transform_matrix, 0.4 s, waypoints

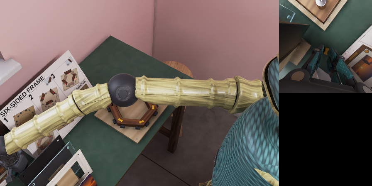R 909 220 52, -7 0 -100, 99 11 -7, 22. Base. Camera 291 537 1314, 20 -56 -81, -94 -34 0
matrix: -0.105 0.992 -0.066 0.909 0.994 0.105 -0.002 0.220 0.005 -0.066 -0.998 0.052; gripper: 0.022
base: 0.000 0.000 0.000

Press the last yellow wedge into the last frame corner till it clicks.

matrix: -0.113 0.991 -0.067 0.910 0.994 0.113 -0.003 0.220 0.005 -0.067 -0.998 0.045
